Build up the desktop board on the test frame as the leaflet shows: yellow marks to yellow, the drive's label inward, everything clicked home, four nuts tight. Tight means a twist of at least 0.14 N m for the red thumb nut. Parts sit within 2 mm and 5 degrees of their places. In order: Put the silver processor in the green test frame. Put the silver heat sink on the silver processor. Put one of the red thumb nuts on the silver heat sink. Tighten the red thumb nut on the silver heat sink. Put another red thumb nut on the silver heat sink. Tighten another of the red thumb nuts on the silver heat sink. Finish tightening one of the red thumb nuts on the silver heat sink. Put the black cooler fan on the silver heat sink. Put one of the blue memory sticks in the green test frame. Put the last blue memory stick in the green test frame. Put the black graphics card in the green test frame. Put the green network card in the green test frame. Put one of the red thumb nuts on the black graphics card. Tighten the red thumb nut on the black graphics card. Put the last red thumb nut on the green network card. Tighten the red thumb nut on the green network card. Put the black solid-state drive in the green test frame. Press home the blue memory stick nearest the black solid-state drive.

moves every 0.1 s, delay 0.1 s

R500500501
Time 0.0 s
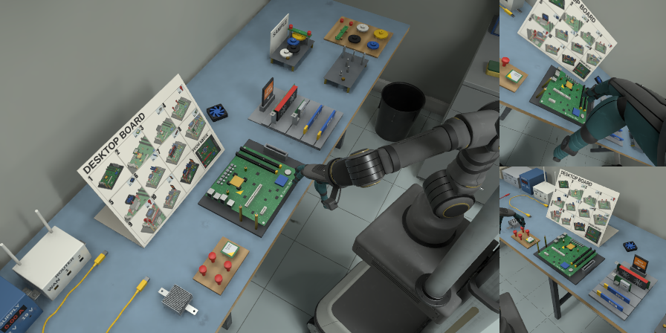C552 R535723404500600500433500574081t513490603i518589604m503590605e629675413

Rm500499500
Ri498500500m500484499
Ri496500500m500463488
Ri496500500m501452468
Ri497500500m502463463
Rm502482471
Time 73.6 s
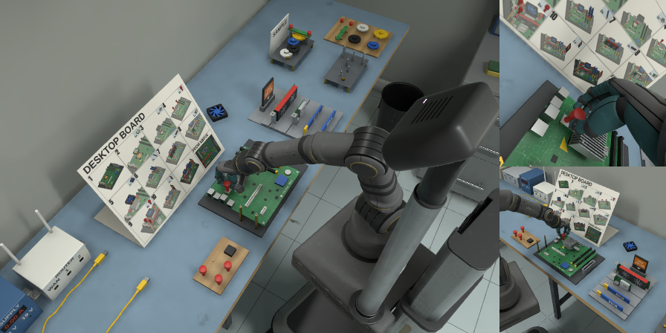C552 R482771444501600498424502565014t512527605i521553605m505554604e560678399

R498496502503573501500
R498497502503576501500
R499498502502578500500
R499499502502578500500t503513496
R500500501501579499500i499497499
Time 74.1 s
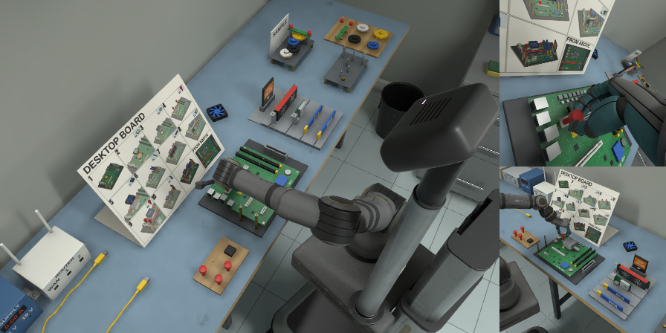C552 R482770444499600499510501599015t510525605i520552605m505552604e543699371

R500500501500579499500t505514496
R500500501499578499500m500498499
R501500501499562498500t506513496
R501500502499540498500i499496499m500496499
hold
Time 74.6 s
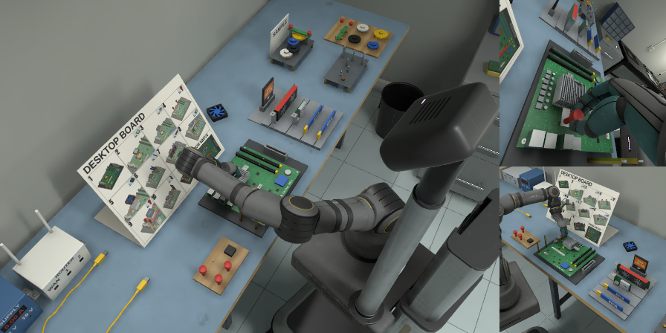C552 R482770444499600501588501548014t511527605i520553605m505554605e525716381

hold
hold
hold
R501500502499499499500t504511497
R501501502499494499500t502505499i500498500m500498500
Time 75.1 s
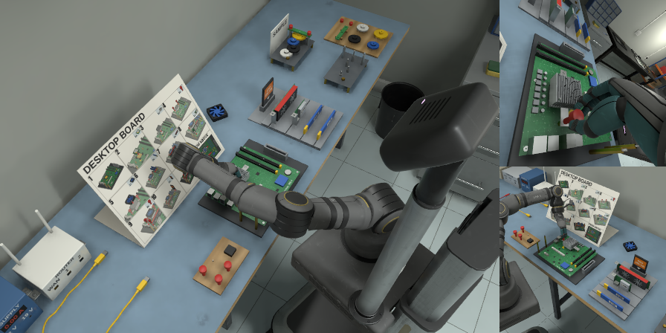C552 R482770444500600501592500538014t512527605i520553605m505554605e522717386

R501501502499475500500t500499500i500501500m500501500e510495479
R501500502499453500500t500499500
R501500501499435500500t500499500i500502500m500502500
R501500500500426499500t500498500i500503500m500502500
R502500500501423499500t500497500i500504500m500504500
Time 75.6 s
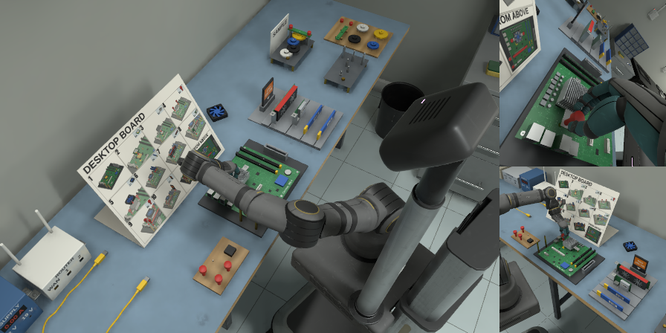C552 R481770444499600500565501576019t512524605i520555605m505555605e527714377

R502501500501422499500t500497499i500502500m500502500
R502501500501421499500
R502502499501422499500t500499499
R502503499500424499500
R501504499500427500500
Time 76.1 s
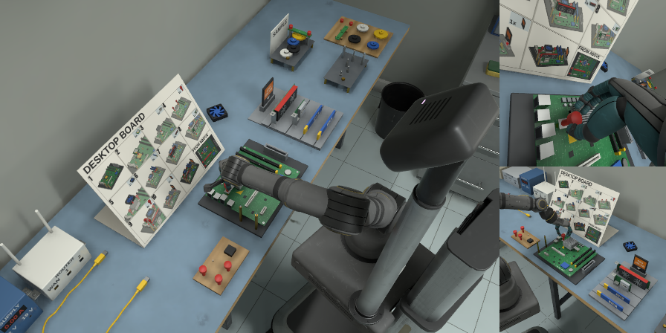C552 R482770444500600499469501595025t512520604i520557605m505558605e547694374

R500501499500437501500
R499497499500449502500
R498493500501460503500t501500500i500501500
R499492501501466502500
R499494502501469502500
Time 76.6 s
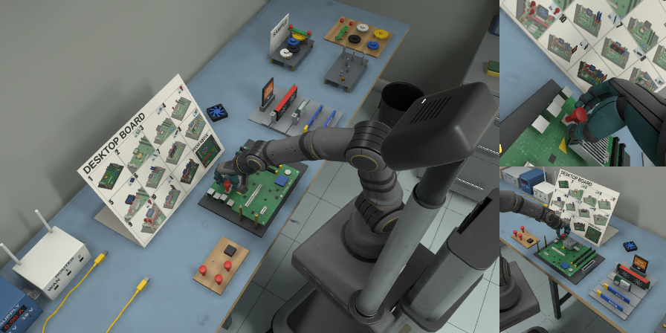C552 R482771444502600500412502548025t512520604i520558605m505558605e561678402

R500495502500465501500
R499497501499458501500
R498497501499451502500
R497497501499441502500
R498497501499433502500e471515527
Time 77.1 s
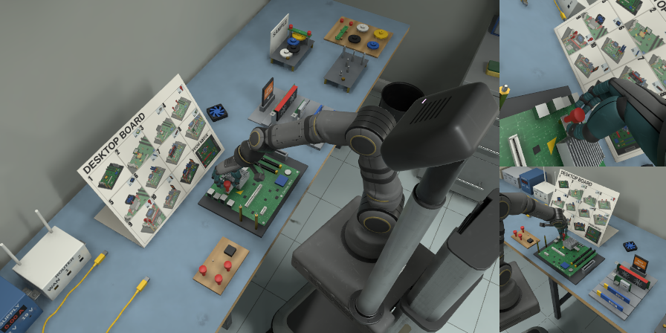C552 R482770444502600500400502499025t513520604i520558605m505558605e563678412

R499498501499426501500
R500499501499423501500
R502500502499422500500
R503501502499421500500
R503501502499421499500
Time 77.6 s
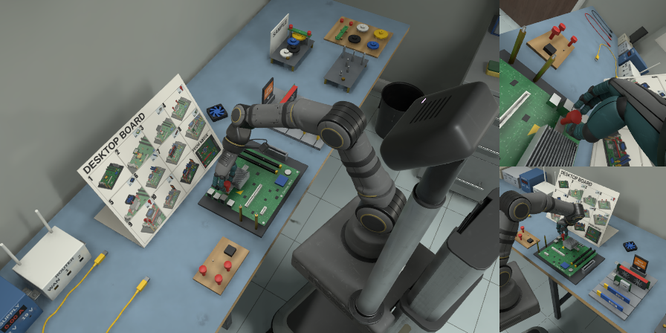C552 R481770444499600501445500416025t513520604i520558605m505558605e550686424

R502501502500422499500
R502501502500422499500e460544508
R501500502500423499500i500499500m500499500
R501500501500439499500t500504500i500495500m500495500
R500500501500462499500
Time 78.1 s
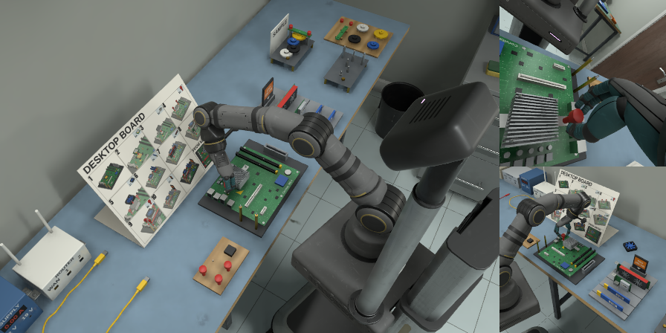C552 R482770444499600500544500410025t513520604i520558605m505557605e535701430

Ri500495500m500495500
Rt500503501i500499500m500499500
Rt500503501
R501500501501501500500t500504500
R501500501500518500500t500502500i500499500m500499500
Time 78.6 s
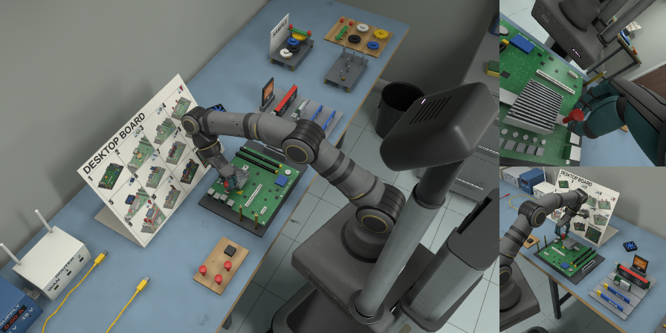C552 R482770444500600499564500423017t513525605i520555606m505554606e531706429

R501500501500540500500t500505499i500496499m500496499
R501499501500560500500t501509498i499494499m500494498
R501499500500571500500t501511496i499493498m500493497e532463497
R500499500500577500500t502511496
R500499501499579500500
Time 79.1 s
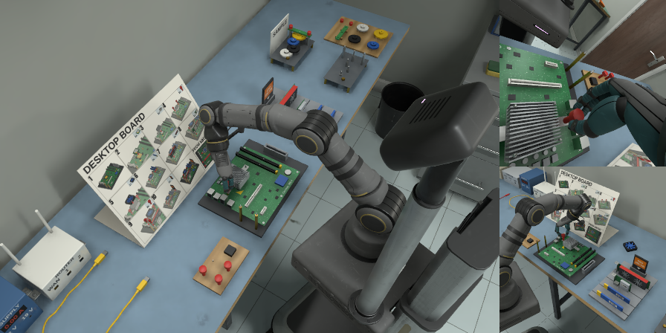C552 R482770444500600501509501400014t512526605i520553605m505553605e537699430

R500498501499579500500m500495498
R500498501499579501500i499495499m500496499
R501498501500578501500i499496499
R501499501500578500500
R501499501500574500500
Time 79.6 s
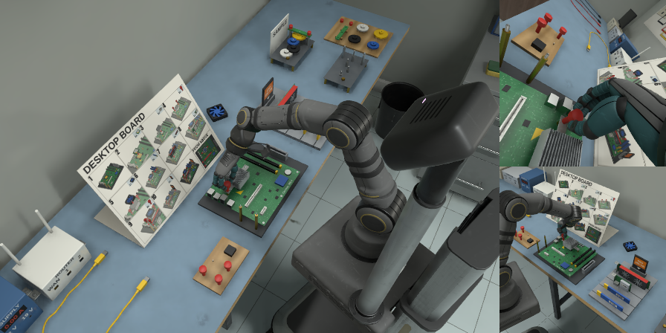C552 R482770444500600500418500442014t513525604i520552605m505551605e553684422

R501499501500568500500
R501499501501561500500e519489471
R501499500501552501500
R500499500501544501500e501497471
R499499500501538502500t502510497i499494498m500495498
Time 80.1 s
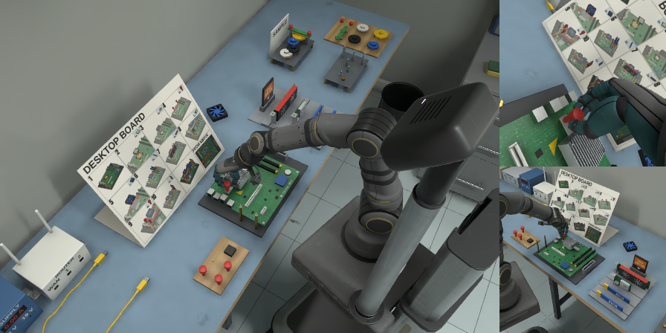C552 R482770444502600500403502524014t513526604i520554606m505552605e563677411

R498499500501535501500
R499500500501540500500e480510449
R499499501501549499500
R499498501502559499500
R498496501503568500500
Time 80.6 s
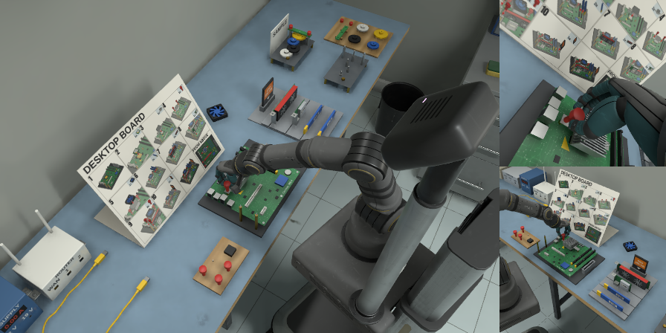C552 R482771444501600497431503572014t513526604i520553605m506552605e558679396

R498496501504573500500
R498497501503576500500
R498497501503577499500
R499498501502578499500
R499498501501578498500t504513497i499497499m499497499
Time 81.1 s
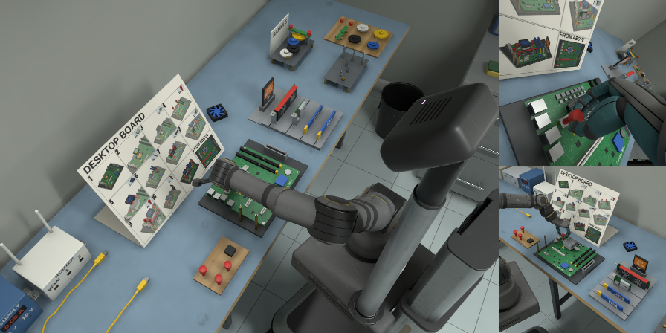C552 R482770444499600499521502598015t511524604i520552605m506551605e541700372

R499499501501578498500
R499499501500571498500
R500499501500551497500t506513496m500496498
hold
hold
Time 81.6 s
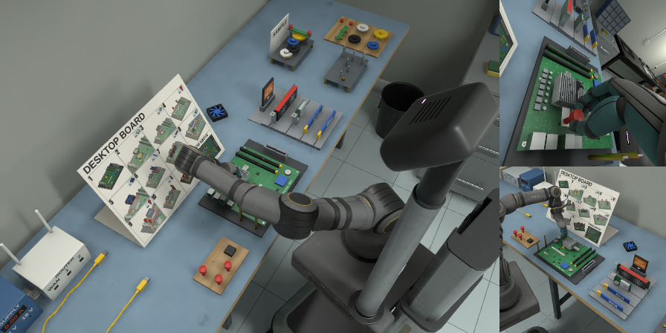C552 R482770444499600500590501544014t511526604i520553605m505553605e524715383

hold
hold
hold
R500499502500499500500t503507498i500496499m500497499
R500499502500494500500t501502500i500499500m500499500
R500499502500474500500t500499500i500501500m500501500
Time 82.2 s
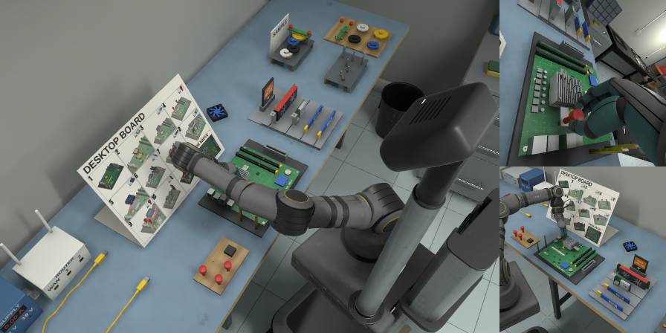C552 R482770444500600500593500538014t512526604i520553605m505552605e522716386

R500499502500452499500t500499500i500502500m500502500e523484463
R500499501501435499500t500498500i500503500m500502500
R501498500501426499500t500498500i500503500m500502500
R501499500501422499500t500497500m500503500
R502499500502421499500
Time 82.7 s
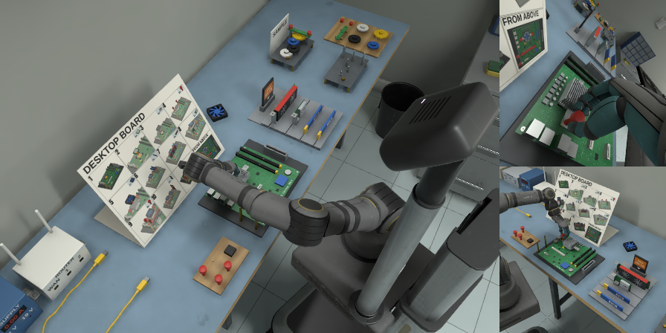C552 R481770444499600499558502581020t512523605i520556605m505555606e531709375

R501500500502420499500
R501501499502421499500
R501502499501424499500t500500499
R501502499500428500500
R500500499500438501500
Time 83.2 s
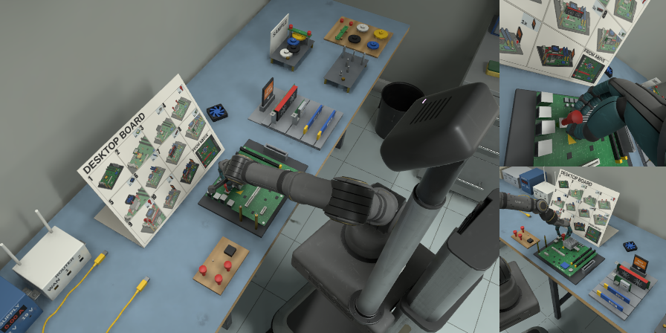C552 R482770444501600499460501592024t512520605i520557605m505558606e550688379

R499497499501449502500i500501500
R498493500502460503500
R498493501502466502500t500500501m501500500
R499494502501469501500
R500495502500466501500
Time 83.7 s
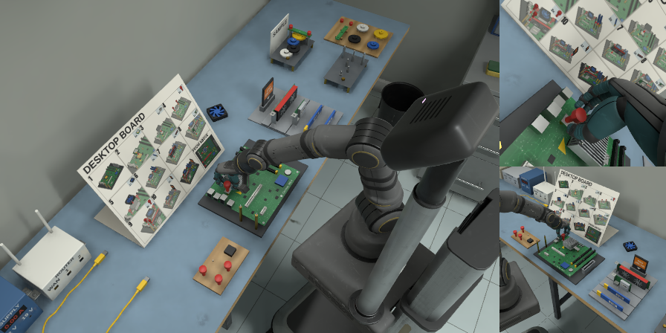C552 R482771444501600500411501546025t512520604i520558605m505558606e562677405

R499496501500460501500
R498496501499452502500
R497497501499443502500
R498498501499434502500e473515527
R499498501499427502500
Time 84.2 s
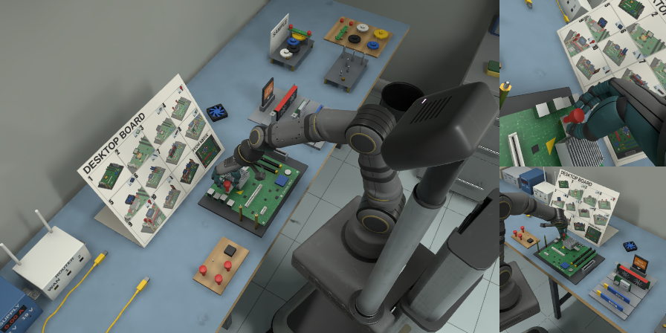C552 R482770444501600501400501494025t512520605i520558605m506558606e562678415

R500499501499423501500
R501500502499422500500
R502501502499421499500
R503501502500422499500
R502501502500422499500
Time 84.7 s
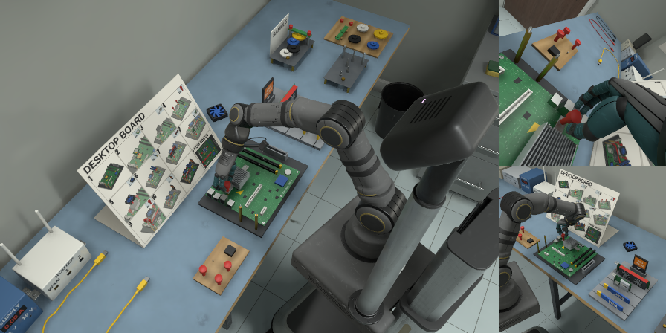C552 R481770444499600501451500413025t512520605i520558605m506558606e548688426

R502501502500422499500
R501501502500422499500
R501500501500435499500t501506500i500496501m500494500
R501500501500457499500i500496501
Rt500506500i500495500m500494500
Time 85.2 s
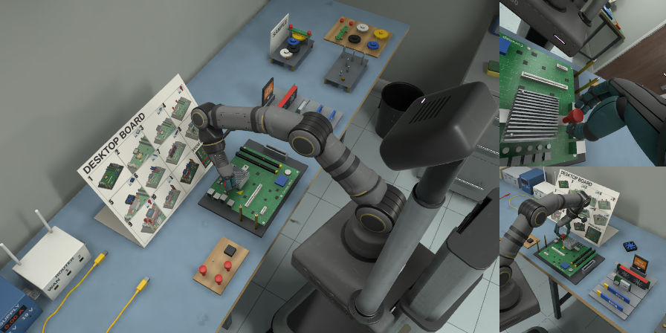C552 R482770444499600500548500413023t512521605i520557605m506557606e534703432

Rt500506499i500492499m500499499
Rt500502499i500497499m500498499
R501500501501500500500t500506498i499496499m500496498
R501500501500514500500t501510497i499495498m500494498e503495499
R501499501500536500500t501509497
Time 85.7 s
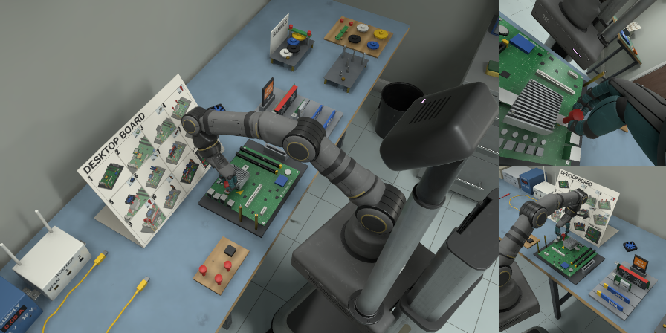C552 R482770444500600500564500423016t513525605i520553606m506553606e532706431

R501499501500557500500t501508498
R501499501500570500500t502509498
R500499501500576500500t502510498i499495499
R500499501499578500500t502511497m499494498
R500499501499579500500t502512497i499494499
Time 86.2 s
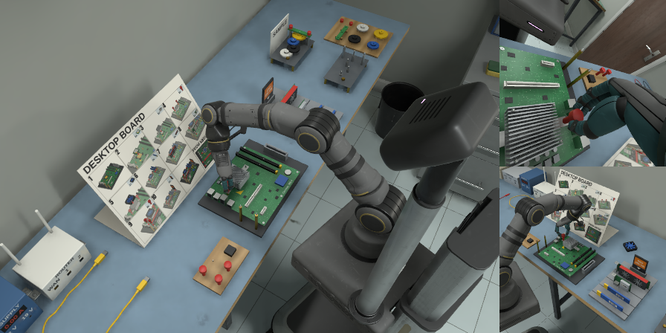C552 R482770444500600501503501400015t512525605i521553605m506552605e540697431

R501499501499579500500i499494498
R501499501499579500500
R501499501500579500500m500496498
R501499501500575500500
R501499501500568500500
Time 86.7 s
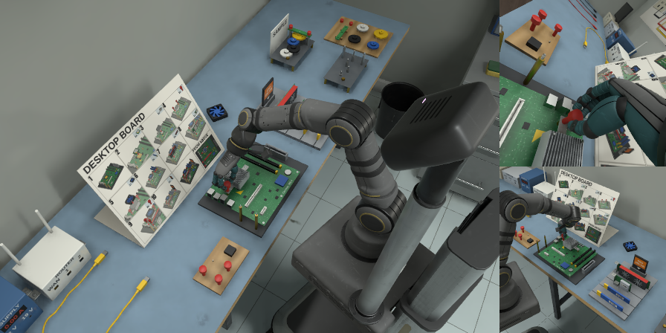C552 R482770444500600500415500447014t513525605i521552605m505551605e556682421

R501500501501562500500e519488469
R501500500501553501500
R500499500501545501500
R499499500501539502500e497499471
R499500500501535501500
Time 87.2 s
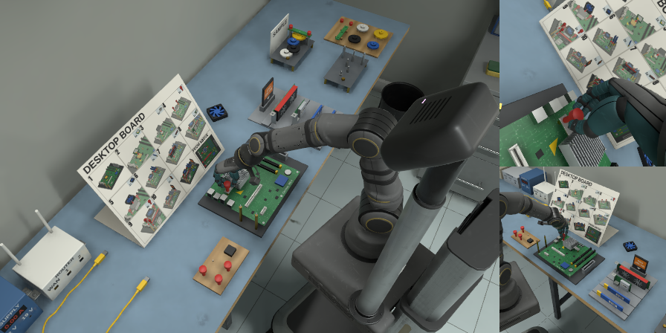C552 R482770444502600500404502527014t513526605i521553606m505552605e564677410

R499500500501536501500
R499500501501544500500
R499499501502553500500e468526427
R498497501503563500500
R498497501503570500500
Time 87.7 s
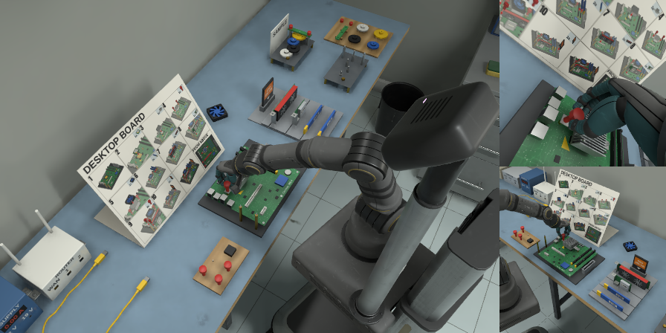C552 R482771444501600498431502573013t512526605i521553605m505552605e557680393

R498497501503575500500
R498498501502577499500
R499498501502578499500
R499499501501578498500t504513496i498495499m500497499
R499499501501578498500
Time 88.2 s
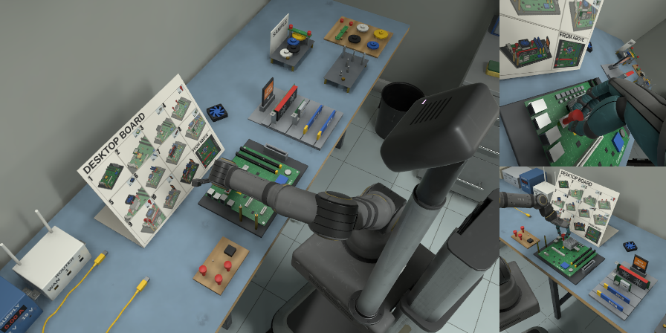C552 R482770444499600499521502598014t511525605i521551605m505551605e539700373

R500499501501577498500
R500499501500561498500
R500499501500539498500
hold
Rt506512496i499494498m500494498
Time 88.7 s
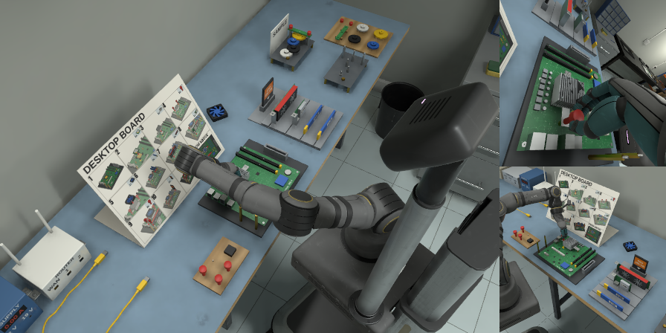C552 R482770444499600500590501544014t511526604i520552606m505553606e524714385

hold
hold
R500499502500499499500t504511497i499495498m500495498
R500499502500494499500t502505499i499498499m500498499
R500499502500474499500t499500500i500501500m500501500
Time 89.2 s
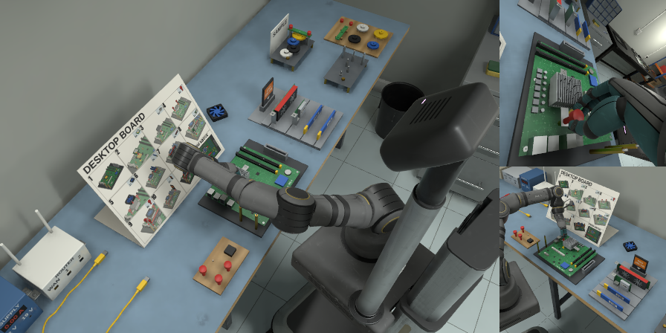C552 R482770444499600500593500538014t512526604i520552606m505552606e523715387

R500499502500452499500t500499500e523482464
R501499501500434499500t500498500i500502500m500502500
R501499500500426499500t500498500i500503500m500502500
R501499500501422499500t500497500i500504500m500504500
R501499500501421499500t500496500i500504500
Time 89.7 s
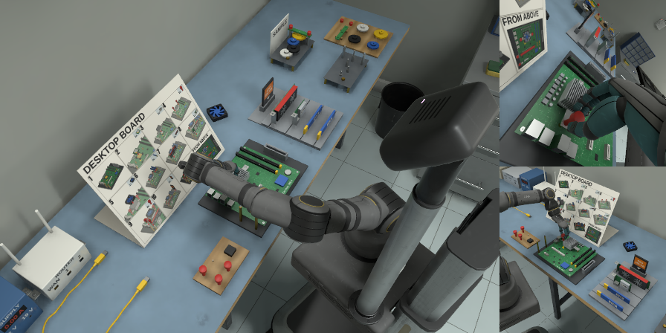C552 R482770444499600499558501582020t512523605i520554605m505555606e531708376

R501500499501421499500
R501501499501421500500
R501502499501425500500t501501500
R501502499501430500500
R500500499501439501500
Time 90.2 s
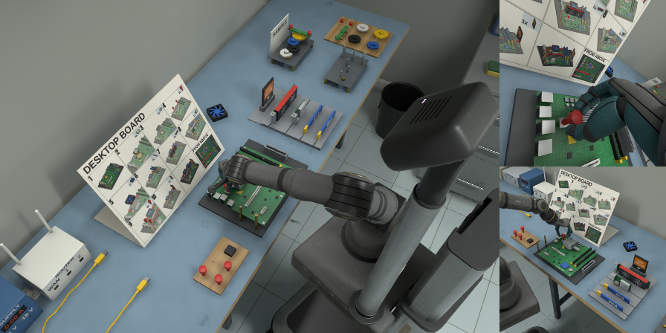C552 R482770444501600499460501592027t512519605i520558606m505558606e551687381

R499497499501450502500
R498494501501460502500
R499493501501466502500
R499494502501469501500
R500495502500467501500
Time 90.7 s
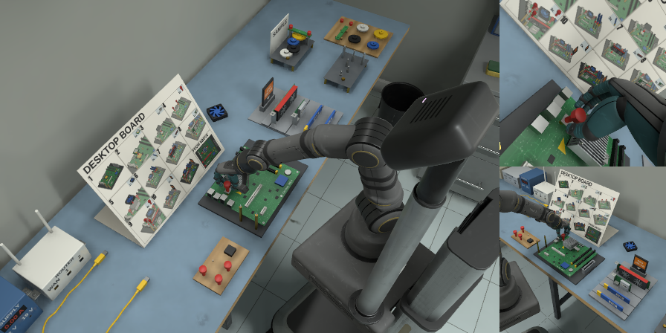C552 R482771444501600500412501547025t513520605i520558606m505558606e562677405

R499497501500461501500
R498497501499454501500
R497497501499446502500e486509523
R498498501499437502500
R499498501499429502500
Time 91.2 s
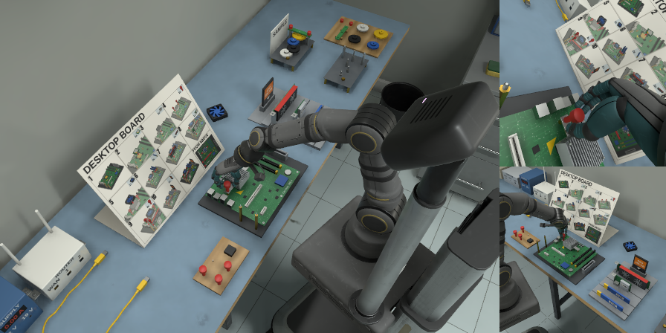C552 R482770444502600501400502496025t513520605i520558606m505558606e562678415

R500499501499424501500
R501500502499422500500
R502501502499422500500
R502501503499422499500
R502501502500422499500
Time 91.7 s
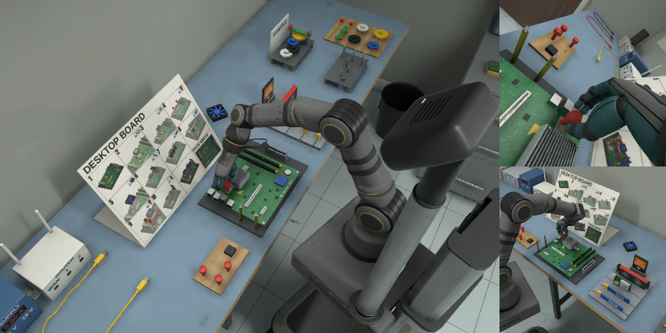C552 R481770444499600501447500415025t513520605i520558606m505558606e550687427

R502501502500422499500
R502501502500422499500e460542501
R502500502500431499500t500506500i500495500m500494500
R501500501500452499500i500494500
Rt500506500i500494500m500494500
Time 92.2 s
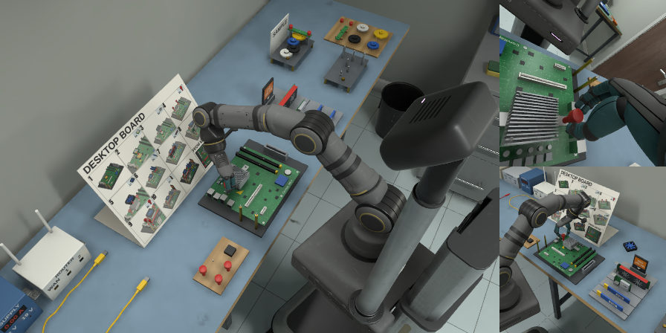C552 R482770444499600499545500411024t513521605i520558606m505558606e535703432

R501500501501490499500t500505500i500496500m500498499
Rt500503499i500498499m500497499
Rt500507498i499496499m500496498
R500500501500509500500t500511496i499494498m500493497
R501500501500531500500
